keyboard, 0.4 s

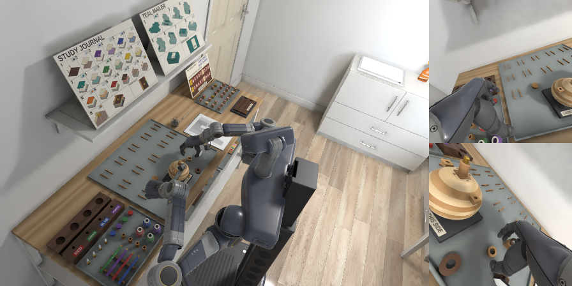R 58 1269 1155, -1 100 1, -99 -1 13, 54, tips 15 15 124, 23 83 125, 6 83 125, -10 41 66, -21 39 60. L -74 1124 784, 11 94 32, 95 0 -32, 59, tips 15 3 124, 15 -97 126, 6 -44 74, -10 -41 66, -21 -40 59. Base. Camera 1321, 11 70 70, 99 -15 0

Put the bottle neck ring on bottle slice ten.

R> f4 w1 x10 thumb -1 0 0 index 0 -3 0 middle 0 -3 0
